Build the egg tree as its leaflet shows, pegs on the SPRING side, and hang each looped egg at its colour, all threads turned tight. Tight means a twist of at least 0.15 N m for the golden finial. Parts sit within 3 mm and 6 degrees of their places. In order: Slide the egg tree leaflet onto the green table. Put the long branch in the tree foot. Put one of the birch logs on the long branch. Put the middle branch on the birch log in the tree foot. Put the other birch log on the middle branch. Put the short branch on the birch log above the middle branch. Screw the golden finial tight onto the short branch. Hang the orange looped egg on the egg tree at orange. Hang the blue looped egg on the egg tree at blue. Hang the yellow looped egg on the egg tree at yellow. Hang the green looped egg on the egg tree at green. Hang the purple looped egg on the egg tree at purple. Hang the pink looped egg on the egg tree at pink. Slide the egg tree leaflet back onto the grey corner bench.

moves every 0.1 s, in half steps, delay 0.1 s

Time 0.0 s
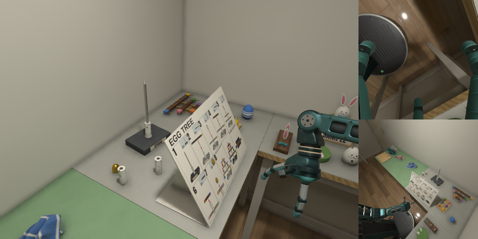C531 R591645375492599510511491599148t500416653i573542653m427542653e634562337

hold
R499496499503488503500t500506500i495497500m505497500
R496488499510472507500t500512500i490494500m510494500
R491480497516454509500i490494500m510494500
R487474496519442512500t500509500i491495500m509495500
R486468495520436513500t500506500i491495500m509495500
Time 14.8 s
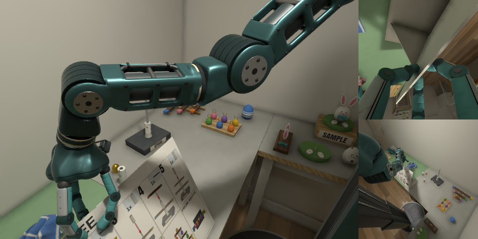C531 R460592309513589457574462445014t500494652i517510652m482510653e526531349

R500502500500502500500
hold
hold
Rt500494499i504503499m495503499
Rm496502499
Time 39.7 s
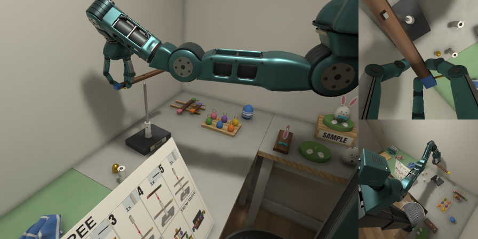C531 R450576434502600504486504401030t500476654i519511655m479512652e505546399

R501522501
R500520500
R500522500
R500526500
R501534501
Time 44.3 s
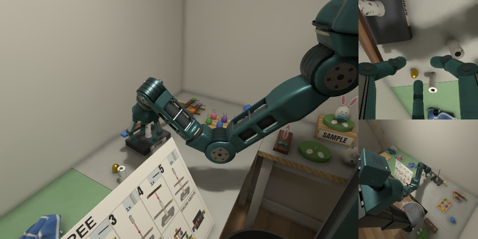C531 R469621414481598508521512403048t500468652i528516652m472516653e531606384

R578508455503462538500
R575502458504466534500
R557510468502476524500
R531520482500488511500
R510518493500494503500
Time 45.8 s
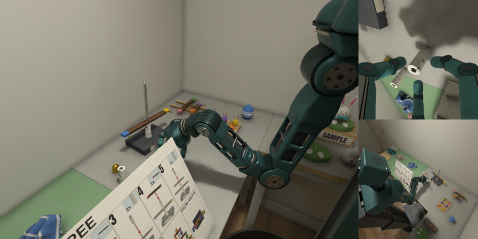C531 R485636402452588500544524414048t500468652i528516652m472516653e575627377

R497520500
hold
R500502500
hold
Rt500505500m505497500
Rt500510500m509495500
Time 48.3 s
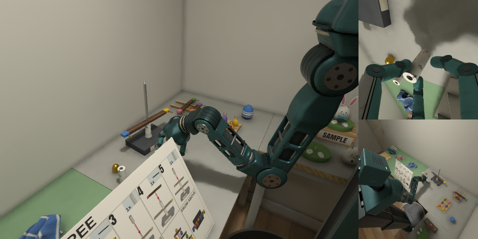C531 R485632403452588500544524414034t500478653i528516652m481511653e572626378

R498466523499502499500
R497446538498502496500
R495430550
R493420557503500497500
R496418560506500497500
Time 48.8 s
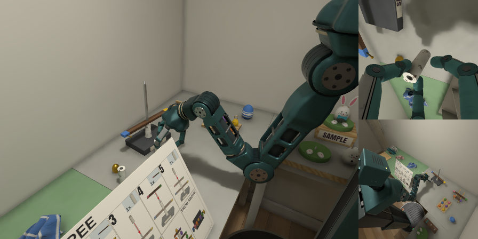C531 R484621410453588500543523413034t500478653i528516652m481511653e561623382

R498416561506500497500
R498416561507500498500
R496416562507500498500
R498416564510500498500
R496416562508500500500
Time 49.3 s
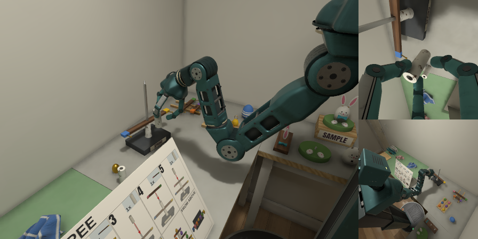C531 R483599426455589505544527414034t500478653i528516652m481511653e542612396

R496416560508500500500
R493416560507502501500
R489416561
R482418560501500501500
R472420559500498503500
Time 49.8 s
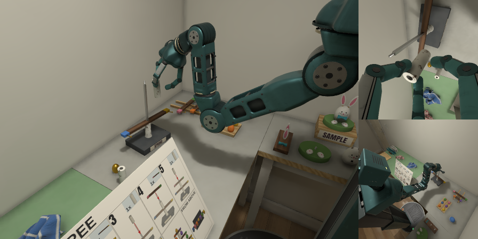C531 R481574445455589511543532416034t500478653i528516652m481511653e529590415

R462430555493498504500
R456444550486500506500
R462472535486500506500
R470496521490500505500
R482506508
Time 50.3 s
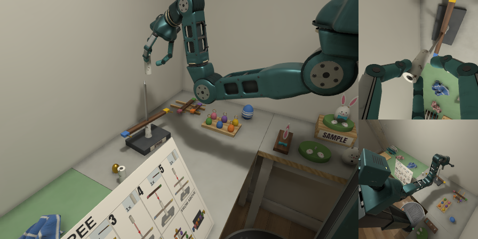C531 R472560456453588503544527414034t500478653i528516652m481511653e526576424

hold
R500500497500500503500
R501500499
hold
hold
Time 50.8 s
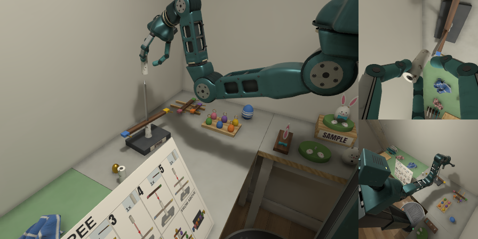C531 R470561457451587501543526414034t500478653i528516652m481511653e526576425

hold
R499506483
R498512468
R498520470
R498524482
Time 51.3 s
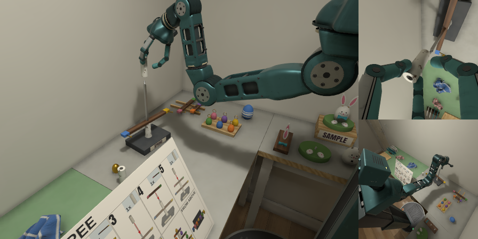C531 R469562453451587501543526414034t500478653i528516652m481511653e525577423

R498524493
R500522500
R500520500
R500520500
R501524499
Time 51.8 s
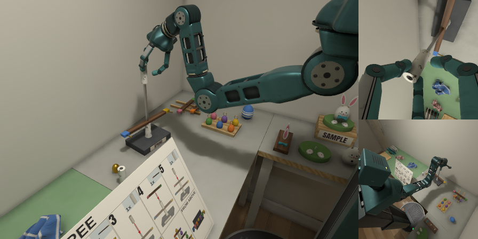C531 R469569452451587501543526414034t500478653i528516652m481511653e527583420

R500528500
R500544500
R500562500
R500574500
R500574500
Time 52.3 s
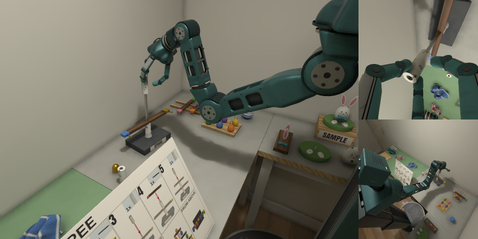C531 R469583452451587501543526414034t500478653i528516652m481511653e532594416

R500576500
R500578500
R500578500
R500572500
R500560500
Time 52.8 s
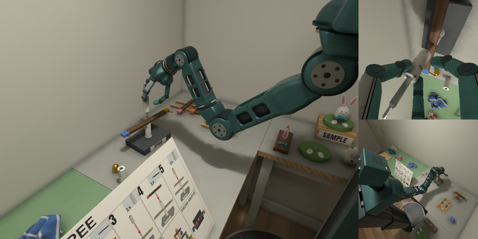C531 R469601452451587501543526414034t500478653i528516652m481511653e540604410

R500546500
R500530500
R501520499
R501512499
hold
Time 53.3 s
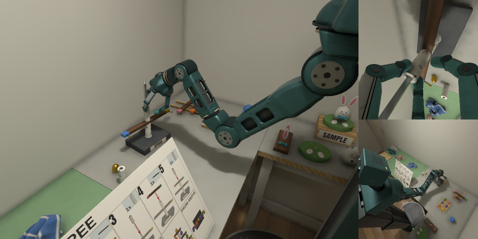C531 R469611452451587501543526414034t500478653i528516652m481511653e545609406

hold
Rt500500499m501500500
Rt500500499
Rt500499500m499500500
Ri501501500
Rt500499500i502501500m498501500
Rt500498500i503502500m498501500
Rt500492500i506503500m493504500
Rt500491500m493504500
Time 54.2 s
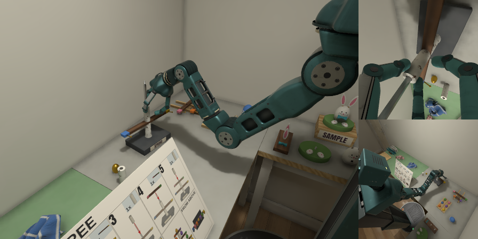C531 R469611452451587501543526414041t500474653i531518653m478513653e545610406

Ri502501500
R503498500
R516494501m498501500
R534490502t500499500i498499500
R550486505500500497500i497498500
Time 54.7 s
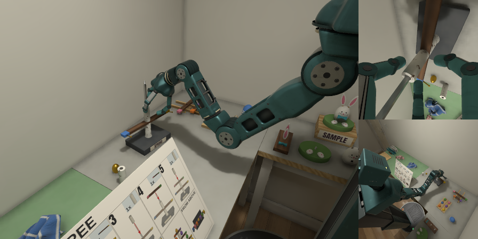C531 R471611452451587501543526414052t500467653i533519653m472516653e545610406

R556484517500504497500i496498500
R550494544500510494500
R542506572500518489500
R531514590499524483500
R526516595498526482500
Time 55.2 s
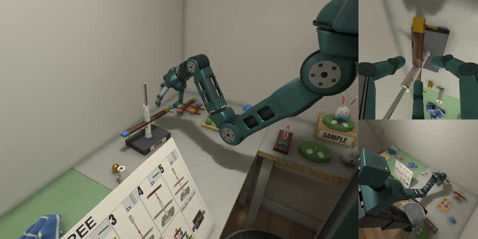C531 R485610466458591507535522409050t500466653i529517652m471517653e548608413

R526518595496526477500
R528520592496528475500
R528518592495528473500
R530518594493528472500
R531516595495526473500
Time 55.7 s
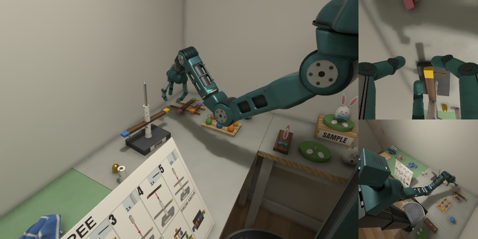C531 R492615489480598509517513402050t500466653i529517652m471517653e544598423

R529514595496524477500
R527512591499520483500
R524512580501516487500
R519512559501510493500
R513508539503504497500
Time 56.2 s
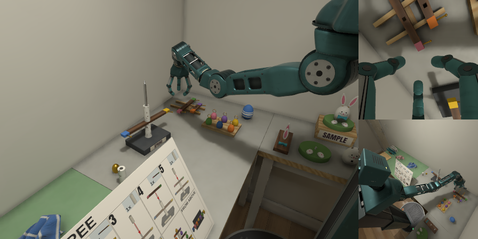C531 R500619512499600507500507400050t500466653i529517652m471517653e540577437

R506504520503502500500
hold
hold
hold
hold
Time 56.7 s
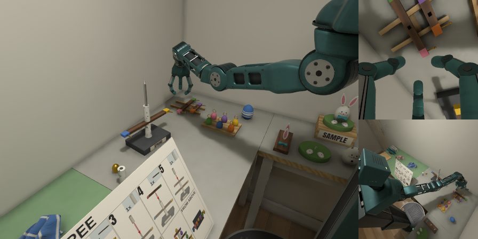C531 R501619516499600508499508400050t500466653i529517652m471517653e540572440

hold
R500506500
R500518500e500514500
R500534500e500530500
R500548500e500542500
R500552500e500544500
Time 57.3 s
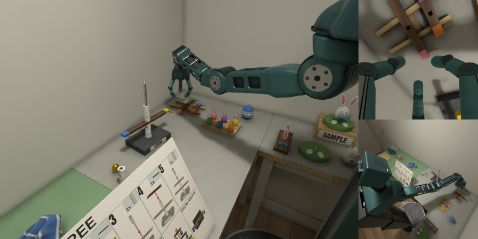C531 R501626516499600509499509400050t500466653i529517652m471517653e540578440

R500544500e500542500
R500538500e500540500
R500532500e500538500
R500522500e499532501
hold
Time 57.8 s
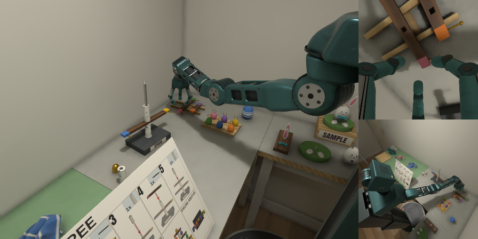C531 R501636516499600509499509400050t500466653i529517652m471517653e540588440

hold
hold
hold
hold
R500518500
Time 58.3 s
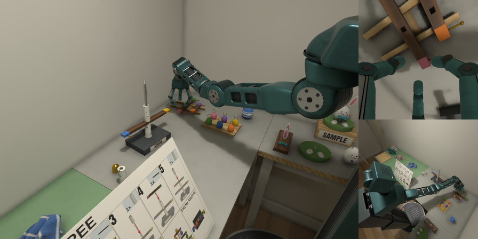C531 R501636516499600509499509400050t500466653i529517652m471517653e540588440

R499534501
R500542503
R500538503
R500534503
R500528503
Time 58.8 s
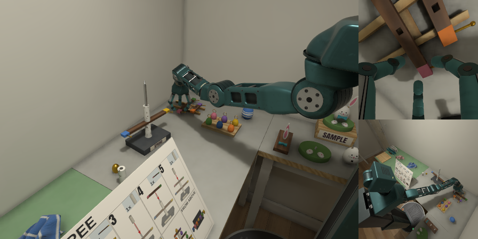C531 R501645516499600508499508400050t500466653i529517652m471517653e540588440

R499516501
R500504500
hold
hold
Rt500511500i491495500m508495500
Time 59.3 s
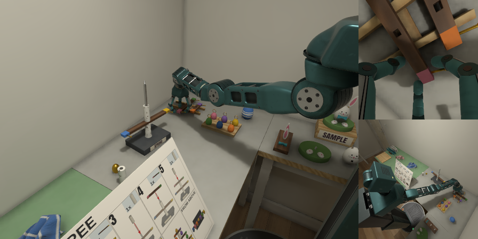C531 R501648516499600509499509400050t500467653i529517652m471517653e540588440

Rt500513500i492495501m509495500
Rt500512501i491495500m509495499
Rt500509499i493496499m507496499
Rt500505499i492496499
Rt500504498i489494498m505497500
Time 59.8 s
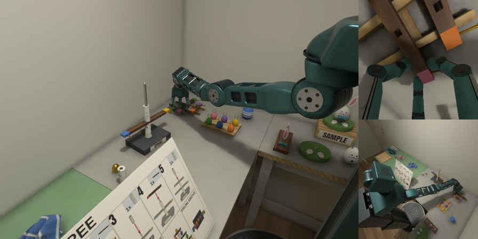C531 R501648516499600509499509400028t500480653i522512654m481511653e540588440

Rt500502497m506497499
Rt500500497i487492496m507496499
Rt500499497i485491493m508495498
Rt500499498m509495496
hold
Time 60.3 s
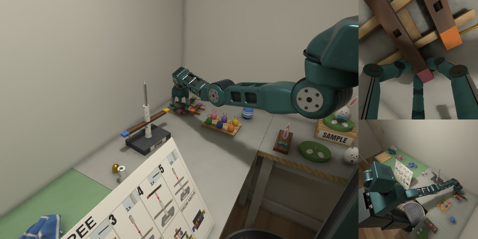C531 R501648516499600508499508400027t500478651i520512655m482510654e540588440

hold
R499484501
R499468501
R500462500
R501468499
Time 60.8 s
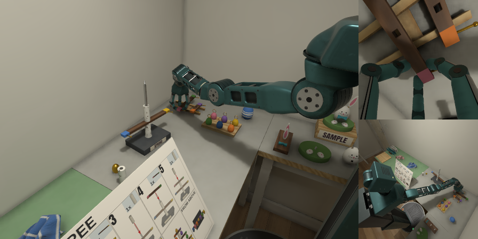C531 R501643517499600509499509400027t500477650i520512655m482510653e540587440

R500482500
R500492500
hold
R500500500
hold
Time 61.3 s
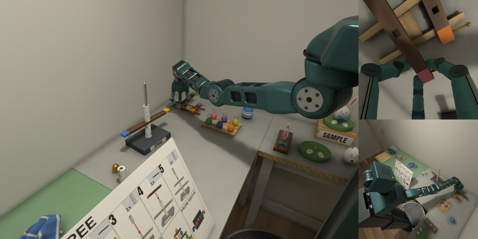C531 R501640516499600508499508400027t500477650i520512655m482510653e540588440

hold
hold
R500490500e500494500
R500476500e500478500
R500458500e500464500
R500448500e500460500
